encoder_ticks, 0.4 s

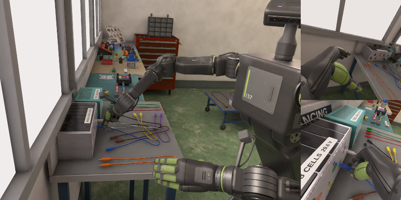R joints 84 39 -110 70 -130 83 -23, 607 -414 42, 43 -12 -89, -26 -97 1, 0, tips 7 39 124, 16 61 127, 6 44 69, -10 41 61, -21 40 56. L joints 31 50 -26 99 101 -43 14, 527 162 190, -2 -85 -53, -96 17 -23, 96, tips 15 12 123, 21 -106 124, 4 -106 125, -13 -107 122, -28 -104 102. Torso joints 455. Base. Camera 833 653 602, -37 -85 -36, -92 38 6
3003,2497,793,2848,574,2993,1790,0,7,39,124,16,61,127,6,44,69,-10,41,61,-21,40,56,2406,2612,1750,3172,3200,1557,2207,96,15,12,123,21,-106,124,4,-106,125,-13,-107,122,-28,-104,102,455,0,0,2048

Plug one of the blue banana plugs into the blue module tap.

3003,2515,788,2883,567,2996,1808,10,13,30,125,15,66,125,6,43,73,-10,41,64,-21,40,58,2404,2615,1751,3177,3200,1559,2209,96,15,12,123,21,-106,124,4,-106,125,-13,-107,122,-28,-104,102,455,0,0,2048
